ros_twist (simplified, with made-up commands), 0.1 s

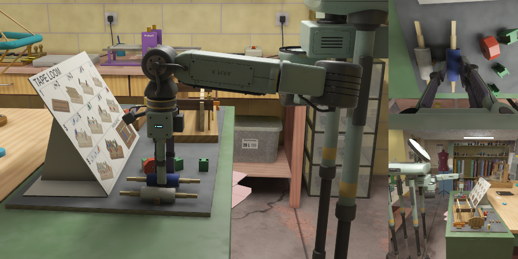R 564 357 910, 0 0 -100, 0 -100 0, 29. Base. Camera 400 1306 1306, 9 -95 -29, -100 -10 0

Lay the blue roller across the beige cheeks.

twist: {linear: {x: -0.008, y: -0.061, z: 0.166}, angular: {x: 0.00, y: 0.00, z: 0.00}}
gripper: {position: 0.021}
cmd_vel: {linear: {x: 0.000, y: 0.000}, angular: {z: 0.00}}
